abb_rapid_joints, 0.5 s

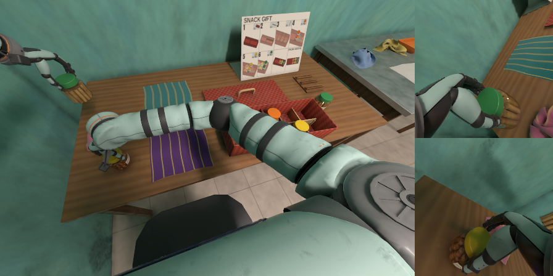R joints 82 3 -72 79 68 -70 55, 417 229 77, 0 0 -100, 51 86 0, 76, tips 12 -5 104, 18 84 106, 3 84 105. L joints 76 65 -51 78 102 -76 30, 642 294 233, 0 0 -100, -94 34 0, 50, tips 12 -8 105, 18 -71 106, 3 -70 105. Torso joints 234. Base. Head -17 52. Camera 135 -20 542, 48 -18 -86, -29 -96 4
T_ROB_R: MoveAbsJ [81.6,2.9,-71.8,78.5,68.2,-69.6,54.6], vmax, fine, tool0;
T_ROB_R: g_MoveTo 76.0;
T_ROB_R: Set_thumb [12.2,-4.8,104.5];
T_ROB_R: Set_index [18.0,83.9,105.5];
T_ROB_R: Set_middle [3.3,83.8,105.3];
T_ROB_L: MoveAbsJ [76.1,65.0,-50.6,77.9,102.0,-76.3,30.5], vmax, fine, tool0;
T_ROB_L: g_MoveTo 50.4;
T_ROB_L: Set_thumb [12.4,-7.9,104.6];
T_ROB_L: Set_index [17.8,-71.4,105.6];
T_ROB_L: Set_middle [3.3,-70.4,105.2];
Set_torso [233.5];
Set_base [0.0,0.0,0.0];
Set_head [-17.2,51.7];

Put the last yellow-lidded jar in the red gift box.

T_ROB_R: MoveAbsJ [81.6,3.3,-71.8,79.0,68.2,-69.7,54.7], vmax, fine, tool0;
T_ROB_R: g_MoveTo 75.9;
T_ROB_R: Set_thumb [12.3,-4.7,104.5];
T_ROB_R: Set_index [17.2,83.4,105.4];
T_ROB_R: Set_middle [3.4,83.9,105.3];
T_ROB_L: MoveAbsJ [76.4,64.8,-50.7,77.9,101.9,-76.4,30.8], vmax, fine, tool0;
T_ROB_L: g_MoveTo 35.8;
T_ROB_L: Set_thumb [13.4,-30.6,101.5];
T_ROB_L: Set_index [16.9,-58.6,104.6];
T_ROB_L: Set_middle [4.0,-61.6,104.1];
Set_base [0.0,0.1,0.0];
